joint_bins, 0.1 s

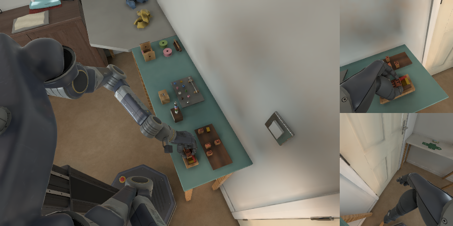R joints -46 27 78 141 -28 -106 33, 345 -328 239, 41 27 -87, 19 -96 -20, 96, tips 15 -12 123, 21 106 124, 4 106 125, -13 107 122, -28 104 102. L joints 57 39 -123 108 -2 -56 91, 386 8 50, 1 -39 -92, -100 -3 0, 13, tips 15 -27 124, 15 -64 126, 7 -45 63, -10 -42 56, -22 -41 51. Torso joints 690. Base. Camera 281 -225 855, 10 49 -86, 94 -32 -8

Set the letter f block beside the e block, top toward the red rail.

128 128 128 128 128 128 128 255 128 128 128 128 128 128 128 128 128 128 128 128 128 128 128 127 127 133 133 130 120 127 57 128 127 128 128 128 128 128 129 130 128 128 130 128 128 129 128 128 128 128
